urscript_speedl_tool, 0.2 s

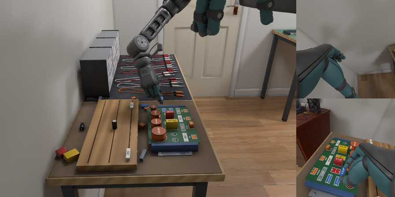R 43 428 843, 40 92 2, -5 4 -100, 11, tips 15 28 124, 15 64 125, 7 45 63, -10 43 56. L 118 55 339, 0 100 0, 90 0 43, 96, tips 15 12 123, 21 -106 124, 4 -106 125, -13 -107 122. Base. Camera 514, 0 45 89, 100 1 0

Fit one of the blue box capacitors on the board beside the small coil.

speedl(in_tool([0.010, -0.035, 0.074, 0.00, 0.32, -0.26]), a=5) # right
rq_move(255) # right
set_thumb([0.000, 0.000, 0.000]) # right
set_index([0.000, 0.000, 0.000]) # right
set_middle([0.000, 0.000, 0.000]) # right
set_ring([0.000, 0.000, 0.000]) # right
speedl(in_tool([0.000, 0.000, 0.000, 0.00, 0.00, 0.00]), a=5) # left
rq_move(0) # left
set_thumb([0.000, 0.000, 0.000]) # left
set_index([0.000, 0.000, 0.000]) # left
set_middle([0.000, 0.000, 0.000]) # left
set_ring([0.000, 0.000, 0.000]) # left
set_base([0.000, 0.000, 0.00])
